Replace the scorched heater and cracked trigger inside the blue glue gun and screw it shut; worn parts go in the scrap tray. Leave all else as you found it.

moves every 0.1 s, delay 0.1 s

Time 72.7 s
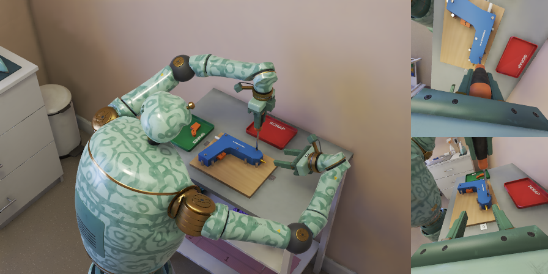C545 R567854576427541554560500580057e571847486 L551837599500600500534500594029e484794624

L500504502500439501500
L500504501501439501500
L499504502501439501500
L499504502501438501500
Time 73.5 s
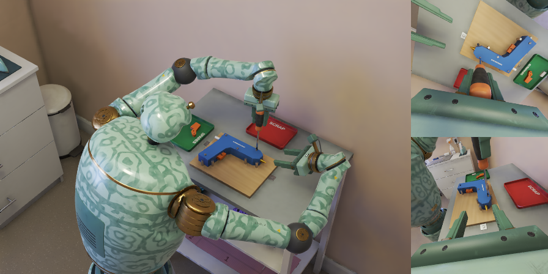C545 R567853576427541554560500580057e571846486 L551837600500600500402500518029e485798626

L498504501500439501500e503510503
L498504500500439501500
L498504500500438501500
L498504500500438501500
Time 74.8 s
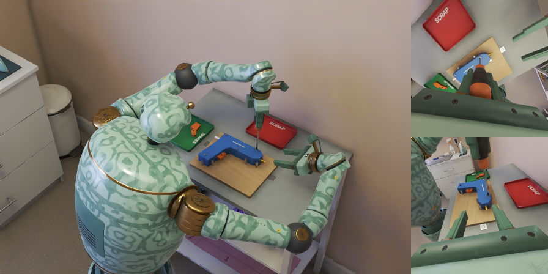C545 R567853576427541554560500580057e571847486 L549837600500600500509500400029e486805627

L500494500500503500500
L500493500500523500500
L500496501500545500500e499494498
L500499501500557500500
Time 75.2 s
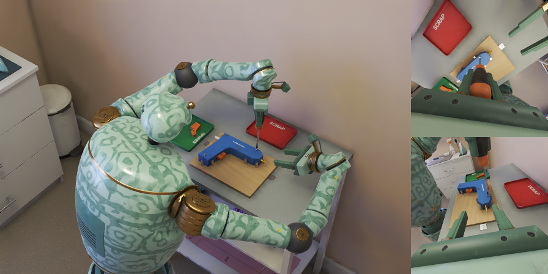C545 R567853576427541554560500580057e571847486 L550835600500600500477500403029e486802626

L501500501500560500500
L501498500500560499500
L500498499500559499500
L500499500500559499500
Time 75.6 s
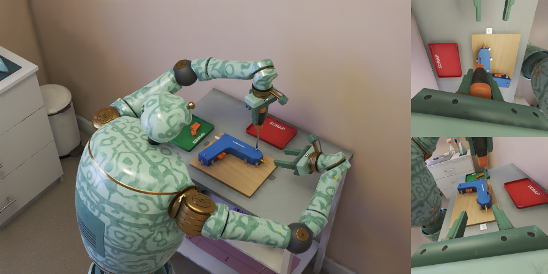C545 R567853576427541554560500580057e571847486 L550835600500600501411500455029e485799626

L501500500500560500500
L501499499500560500500
L501499498500560500500
L500499498500560499500
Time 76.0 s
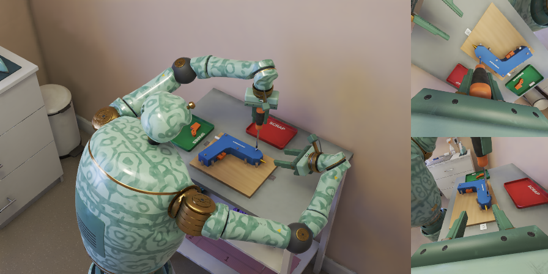C545 R568853576427541554560500580057e571847486 L551835600500600501408499538029e484796624

L500499499499560499500
L500499499499560500500
L500499498500560500500e501498498
L499499498500559499500
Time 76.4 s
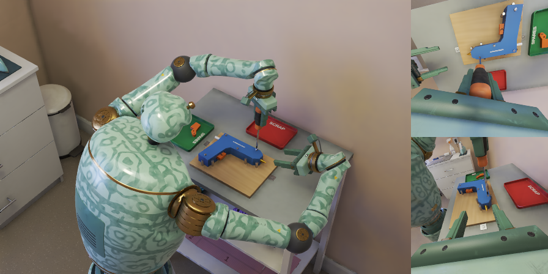C545 R568853576427541554560500580057e571847486 L551835600500600500470500595029e484794623

L498499498500559499500
L498500499500560500500
L499499498500560500500
L498499498499560500500
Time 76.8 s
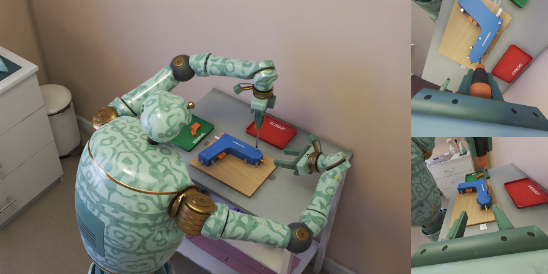C545 R568854576427541554560500580057e571846486 L551835599500600501553500585029e483792623

L498499499499560500500
L498501500500560500500
L498502500500556499500
L498505500500536500500
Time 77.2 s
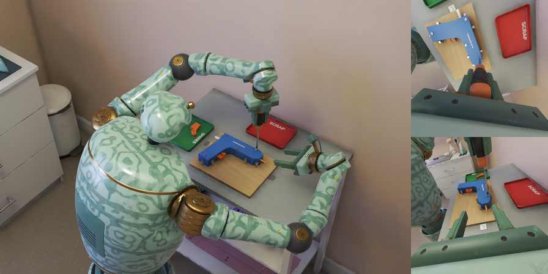C545 R568853576427541554560500580057e571846486 L550836599500600500599500517029e482791623

L499506500500510500500
L500505500500480500500
L501504500500457500500
L501504500500445501500e504509502
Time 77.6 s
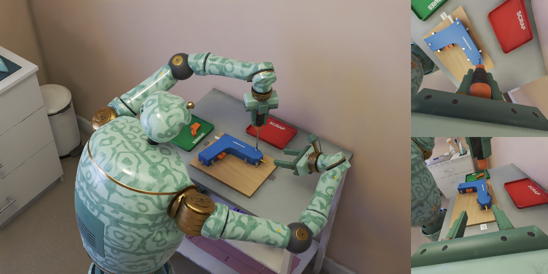C545 R567853576427541554560500580057e570846486 L550836599500600500594500534029e482791623

L501504500500443501500
L501504501500443501500
L501504501500442500500
L501504501501442500500
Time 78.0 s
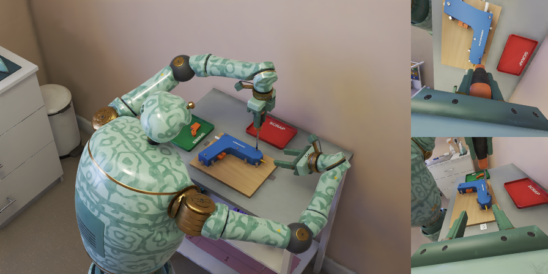C545 R567853576427541554560500580057e571847486 L551836599500600500540500591029e483794624

L501504501501443501500
L500504501500443501500
L500504502500442500500
L499504502500442500500
